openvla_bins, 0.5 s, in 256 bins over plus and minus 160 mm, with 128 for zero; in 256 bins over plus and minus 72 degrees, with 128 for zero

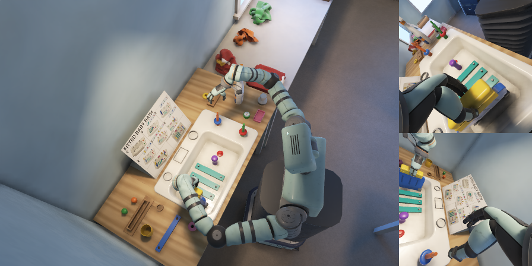R 95 -173 1448, 7 47 88, -98 20 -2, 57, tips 12 5 105, 18 74 106, 3 74 106. L -32 299 1460, -5 70 72, -48 61 -63, 30, tips 12 -17 104, 17 -59 105, 3 -60 105. Base. Camera 1597, -8 -47 -88

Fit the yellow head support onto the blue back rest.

128 128 128 128 128 128 180 128 128 128 128 128 128 128 128 128 125 134 126 130 128 128 49 128 128 128 128 128 128 128 128 128 128 128 128
